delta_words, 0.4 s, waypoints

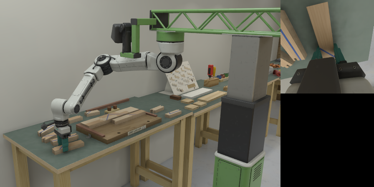R -397 657 1344, 0 100 -1, 63 -1 -78, 41. Base. Camera 677, 0 26 97, 100 -1 0

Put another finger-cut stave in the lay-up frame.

R up 17 ccw 1 close 10 B500500500
